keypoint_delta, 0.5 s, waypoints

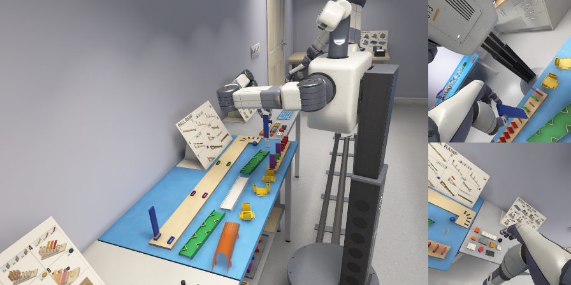R 441 509 1810, 0 100 0, -81 0 58, 96, tips 15 -12 123, 21 106 124, 4 106 125, -13 107 122, -28 104 102. L 215 565 1496, 11 98 14, -79 0 62, 13, tips 15 -28 124, 15 -65 125, 7 -45 63, -10 -42 56, -22 -41 51. Base. Camera 842, -4 42 91, 100 9 0

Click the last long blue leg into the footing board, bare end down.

R500500500 L356512362534500478494500480t501486496i502514496m500500500r500500500l500500500 B500500500
